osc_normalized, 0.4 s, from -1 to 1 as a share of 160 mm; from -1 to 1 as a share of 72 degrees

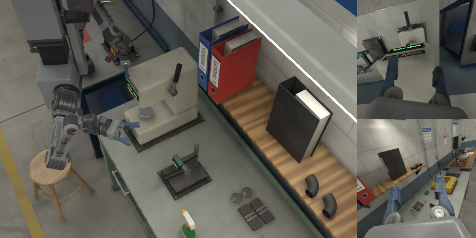R 351 -509 759, 92 -38 5, -38 -93 0, 72. L 305 64 515, 0 0 -100, 0 100 0, 72. Base. Camera 462 -1390 2021, 4 60 -80, 100 -8 0

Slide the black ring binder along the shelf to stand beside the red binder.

[0.000, 0.000, 0.000, 0.000, 0.000, 0.000, -1.00, 0.000, 0.000, 0.000, 0.000, 0.000, 0.000, -1.00, 0.395, -0.682, 0.172]
